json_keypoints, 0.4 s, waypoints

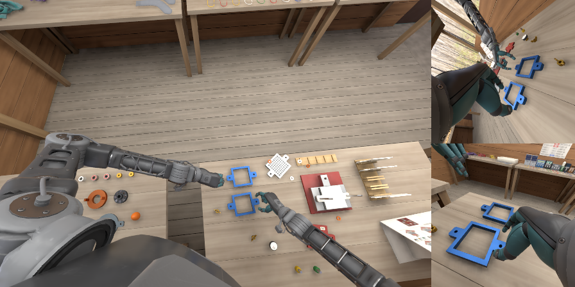R 290 -187 58, -25 35 -90, 82 58 -1, 31, tips 15 14 124, 15 78 125, 6 43 75, -10 40 66. L 292 60 145, 38 -17 -91, -1 98 -19, 29, tips 15 -16 124, 15 -77 125, 6 -44 74, -10 -41 66. Base. Camera 208 24 923, 30 15 -94, 44 -90 0
{"right": {"points": [320.8, -229.6, 166.1, 269.3, -202.2, 58.1, 311.4, -172.6, 57.8], "thumb": [15.4, 14.4, 124.2], "index": [15.4, 78.1, 125.5], "middle": [6.2, 43.4, 74.6], "ring": [-9.9, 40.3, 65.5]}, "left": {"points": [247.0, 81.0, 253.6, 292.1, 84.2, 139.8, 292.7, 35.8, 149.3], "thumb": [15.1, -16.2, 124.1], "index": [14.7, -77.5, 125.4], "middle": [6.4, -43.5, 73.9], "ring": [-9.8, -40.6, 65.8]}, "base": [0.0, 0.0, 0.000]}

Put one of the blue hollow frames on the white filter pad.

{"right": {"points": [322.0, -229.9, 165.8, 273.3, -200.3, 57.8, 310.4, -174.2, 57.7], "thumb": [15.4, 16.0, 123.8], "index": [15.4, 77.5, 125.4], "middle": [6.4, 43.5, 75.0], "ring": [-9.9, 40.3, 65.4]}, "left": {"points": [194.9, 39.5, 197.8, 257.2, 18.9, 94.3, 233.8, -24.5, 100.9], "thumb": [15.2, -16.8, 124.2], "index": [14.7, -77.4, 125.5], "middle": [6.4, -43.1, 73.5]}, "base": [0.2, -0.4, 0.000]}
